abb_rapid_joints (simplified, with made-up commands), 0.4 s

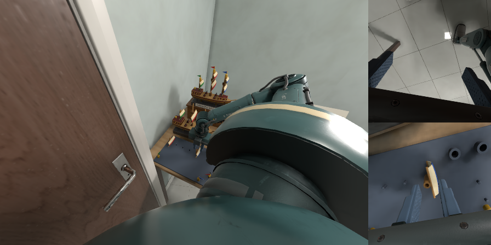R joints 32 89 -69 114 -109 55 -73, 300 -430 66, 4 0 -100, -97 -24 -4, 28. L joints 81 132 -135 136 51 -53 15, 76 426 76, -1 1 -100, -1 -100 -1, 110. Torso joints 487. Base. Head -49 41. Camera 85 -63 623, 49 -57 -66, -75 -66 0
T_ROB_R: MoveAbsJ [31.8,88.8,-69.4,113.7,-109.4,54.6,-73.2], v10, fine, tool0;
T_ROB_R: g_MoveTo 28.2;
T_ROB_L: MoveAbsJ [81.3,132.1,-135.2,136.2,50.5,-53.0,15.4], v10, fine, tool0;
T_ROB_L: g_MoveTo 110.0;
Set_torso [487.2];
Set_base [0.0,0.0,0.0];
Set_head [-48.9,41.4];

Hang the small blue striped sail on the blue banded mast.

T_ROB_R: MoveAbsJ [31.8,88.9,-69.4,113.5,-109.2,54.4,-73.5], v10, fine, tool0;
Set_base [-0.2,0.0,0.0];
